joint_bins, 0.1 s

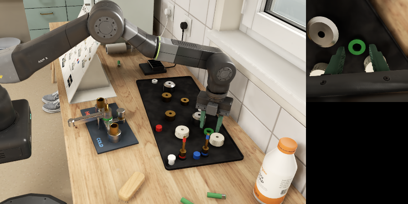R joints 13 74 28 0 79 -62, 768 -235 34, 0 0 -100, 75 -66 0, 44. Torso joints 542. Base. Camera 299 -918 670, 29 78 -56, 95 -32 4

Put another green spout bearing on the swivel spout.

128 129 127 128 127 128 102 128 128 128 128
